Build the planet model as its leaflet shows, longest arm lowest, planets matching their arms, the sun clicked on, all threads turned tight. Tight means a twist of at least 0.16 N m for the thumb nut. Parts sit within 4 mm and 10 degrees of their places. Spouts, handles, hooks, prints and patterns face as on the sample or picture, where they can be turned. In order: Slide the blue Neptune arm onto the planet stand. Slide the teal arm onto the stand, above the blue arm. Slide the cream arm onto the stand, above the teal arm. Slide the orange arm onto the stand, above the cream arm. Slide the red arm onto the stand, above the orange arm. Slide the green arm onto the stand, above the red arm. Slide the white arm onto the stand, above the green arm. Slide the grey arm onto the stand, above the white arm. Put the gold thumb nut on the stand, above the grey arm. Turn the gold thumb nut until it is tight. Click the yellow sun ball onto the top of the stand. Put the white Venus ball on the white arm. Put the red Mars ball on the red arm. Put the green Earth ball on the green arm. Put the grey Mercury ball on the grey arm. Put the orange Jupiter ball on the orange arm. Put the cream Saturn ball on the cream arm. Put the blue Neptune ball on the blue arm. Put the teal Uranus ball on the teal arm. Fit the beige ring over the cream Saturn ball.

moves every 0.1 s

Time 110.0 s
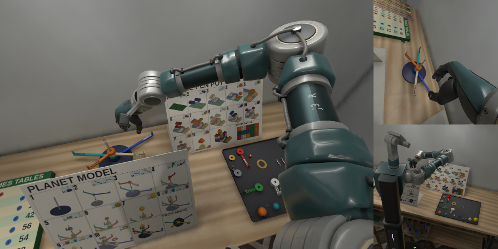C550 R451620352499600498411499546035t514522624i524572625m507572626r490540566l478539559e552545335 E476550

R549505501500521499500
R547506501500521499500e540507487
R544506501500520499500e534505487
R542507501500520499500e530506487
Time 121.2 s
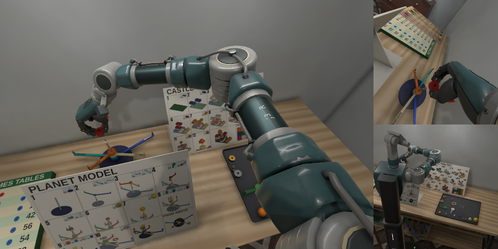C550 R420621349500600500401500486023t514527624i523564625m506566625r490543556l478542551e522557336 E476550

hold
hold
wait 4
R500507498502499500500
R501514497503499501500e498505500
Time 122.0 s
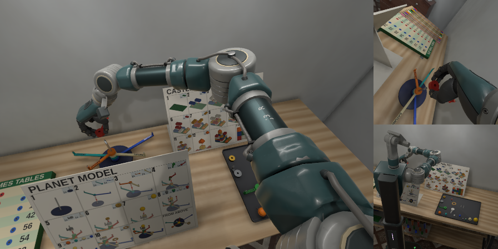C550 R420622349500600501401500486023t514527624i523564625m506566625r490543556l478542551e522558336 E476550

R501520496e500507499
R500518498502500501500
R500516498
R500513499
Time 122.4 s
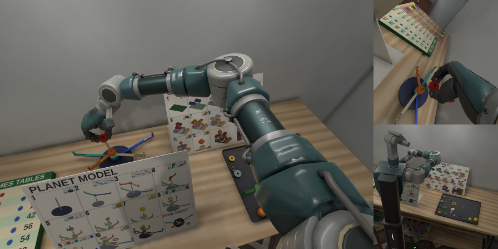C550 R420630349499600503401499485023t514527624i523564625m506566625r490543556l478542551e522561336 E476550

R500514499
R499517498
R500523498499500500500
R500528498498500500500
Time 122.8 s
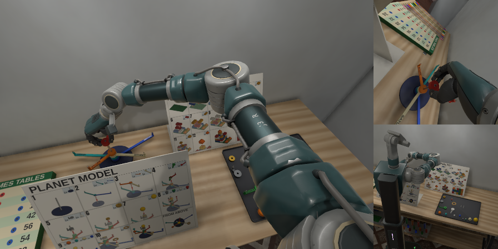C550 R420637349498600503401499485023t514528624i523564625m506566625r490543556l478542551e521566335 E476550

R500530499497500499500
R500529499496500499500e490521494
R500523499
R500515498498500500500
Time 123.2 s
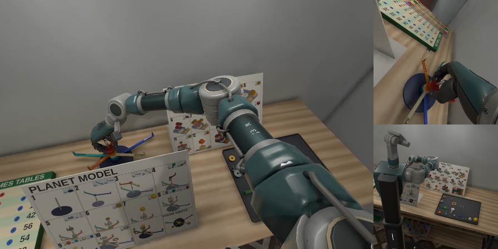C550 R420648349499600498401499485023t514528624i523565625m506566625r490543556l478542551e519573333 E476550

R500506498
R500502498
hold
hold
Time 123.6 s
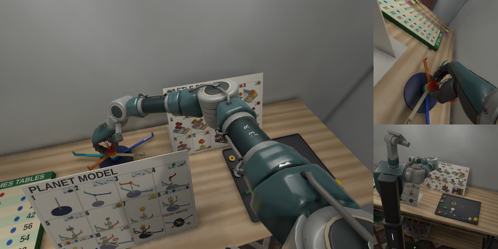C550 R420650349499600497401499485023t514528624i523564625m506566625r490543556l478542551e518575332 E476550

hold
R500498499t501507498i500498499m500495498
Rt500499500i500499500m500499500
R500498499i500501500m500501500
R500498499t500499500i500502500m500501500
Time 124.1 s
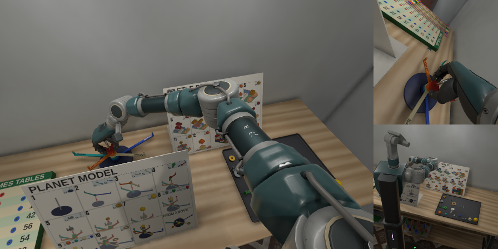C550 R420650349499600497401499485026t514526624i523566625m506568625r490543556l478542551e518575332 E476550

Rt500498500i500503500m500502500
Rt500497500i500503500m500502500
Rm500502500
R499498499t500497500i500502500m500502500r500499502l500499501
